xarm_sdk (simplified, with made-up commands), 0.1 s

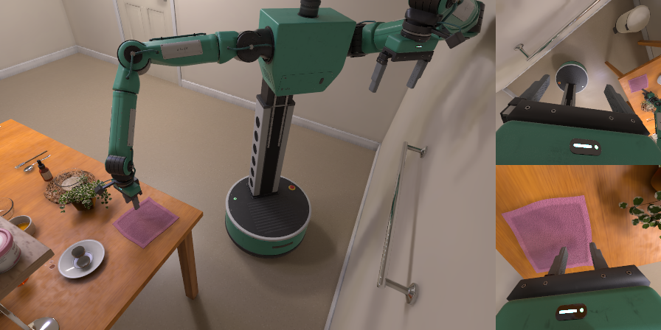R 290 -760 819, 0 1 -100, -80 -60 -1, 44. L 580 -11 1409, 0 0 -100, 0 -100 0, 110. Camera 1118 -598 1727, -69 26 -67, 30 95 7
right.set_servo_cartesian([289.5, -760.0, 819.0, -179.7, 0.6, -53.0])
right.set_gripper_position(340)
left.set_servo_cartesian([579.6, -11.1, 1408.6, -179.9, 0.1, 0.1])
left.set_gripper_position(850)

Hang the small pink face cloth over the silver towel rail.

right.set_servo_cartesian([288.8, -762.6, 789.4, -179.8, 0.4, -53.0])
left.set_servo_cartesian([579.9, -11.6, 1408.5, -180.0, 0.0, 0.1])
